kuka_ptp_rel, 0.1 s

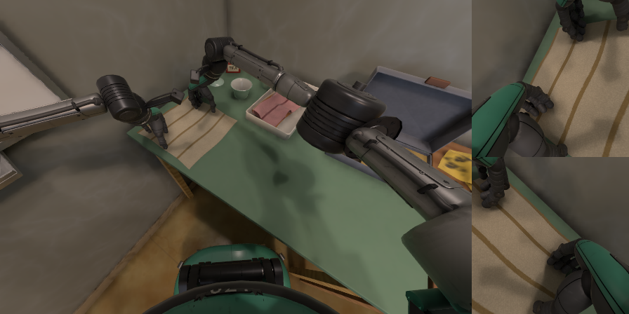R joints 90 -2 -73 39 78 -62 -22, 661 73 20, -8 -12 -99, 52 84 -14, 60, tips 15 10 125, 21 84 126, 4 84 125, -12 84 122, -27 86 110. L joints 90 59 -88 117 51 -78 78, 523 199 20, -13 -3 -99, -96 -26 14, 60, tips 15 -9 125, 21 -84 125, 4 -84 125, -13 -85 122, -27 -83 111. Torso joints 158. Base. Head -4 44. Camera 181 -6 423, 53 -5 -85, -7 -100 2

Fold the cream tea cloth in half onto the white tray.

R: PTP_REL {A1 -0.09, A2 0.60, A3 -0.02, A4 0.93, A5 -0.09, A6 -0.12, A7 0.36}
R: GRIP(60.1)
L: PTP_REL {A1 -0.04, A2 -0.13, A3 0.00, A4 0.22, A5 -0.10, A6 -0.21, A7 0.28}
L: GRIP(60.0)
